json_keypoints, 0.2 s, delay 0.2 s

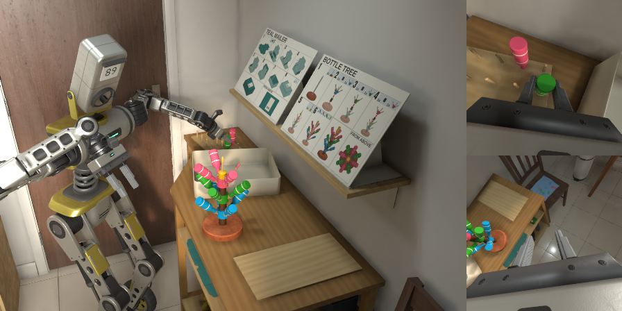R 391 -250 374, 61 0 -79, -1 -100 0, 43. L 236 696 86, 40 59 -70, 82 -57 -1, 32. Base. Camera 1117 -1055 1047, -38 79 -47, 90 44 1
{"right": {"points": [317.8, -250.2, 469.2, 391.0, -218.7, 374.1, 390.6, -282.1, 373.9]}, "left": {"points": [187.8, 625.2, 169.8, 257.8, 680.9, 85.5, 214.9, 710.9, 86.1]}, "base": [0.0, 0.0, 0.000]}

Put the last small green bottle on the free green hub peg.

{"right": {"points": [317.8, -250.1, 469.2, 391.0, -218.6, 374.1, 390.7, -282.1, 373.9]}, "left": {"points": [188.2, 625.0, 189.9, 255.7, 682.4, 105.7, 217.8, 709.0, 106.2]}}
